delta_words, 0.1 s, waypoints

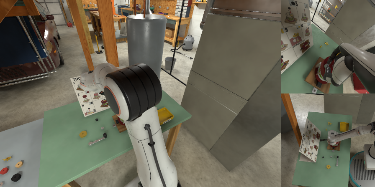R -139 584 588, 3 100 1, 84 -3 54, 2, tips 22 49 154, 26 81 156, 10 63 91, -14 60 81, -31 59 74. Base. Camera 722, 0 63 77, 100 0 0

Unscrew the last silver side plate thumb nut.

R right 1 down 1 away 3 ccw 34 close 2t504509497i501493496m500500498r499501498l501500499 B500500500
